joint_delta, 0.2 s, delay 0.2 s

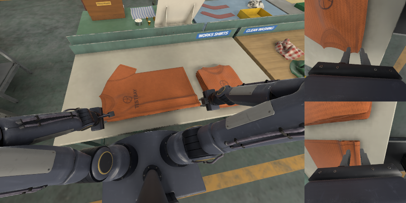R joints 92 1 49 136 -4 14 -134, 296 -380 69, 35 0 -94, -94 -1 -35, 28. L joints -5 4 -8 151 -82 17 -19, 296 230 68, 35 0 -94, -94 0 -35, 28. Torso joints 477. Base. Camera 35 -12 672, 47 -8 -88, -18 -98 0

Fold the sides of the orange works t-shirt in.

R487471508474482573546500 L496473524464765558256500
